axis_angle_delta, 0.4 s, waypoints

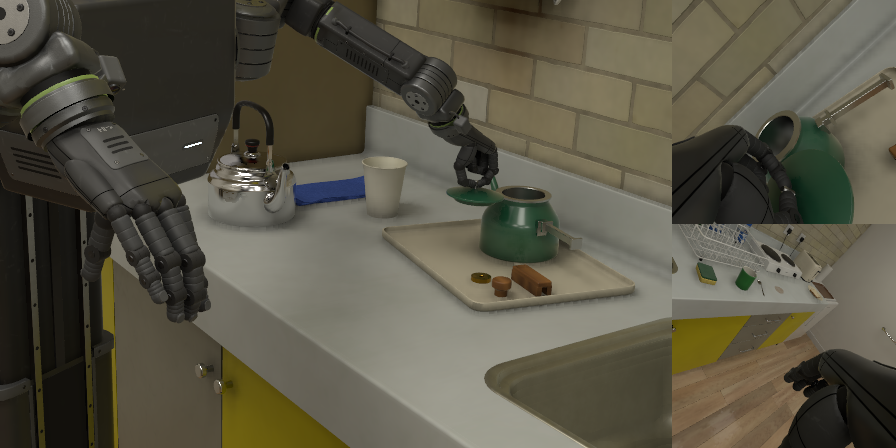R 446 -387 337, 0 0 -100, 100 0 0, 81, tips 13 -10 103, 18 89 104, 3 90 105, -11 90 102, -24 88 86. L 223 648 130, 1 2 -100, -41 -91 -2, 0, tips 15 -31 90, 17 -44 92, 6 -37 54, -9 -34 49, -18 -34 44. Base. Camera 946 -929 626, -50 80 -31, 84 54 4

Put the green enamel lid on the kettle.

right position: 0.0 0.1 0.0
left position: 3.0 7.2 1.7; rotation: 0.92 -0.39 0.00 1.2; gripper: 0.1; thumb: 0.1 -0.4 -0.2; index: 0.0 0.4 -0.2; middle: 0.0 0.0 0.0; ring: 0.0 -0.1 -0.1; little: 0.1 0.1 0.0
base: 0.0 0.0 0.0
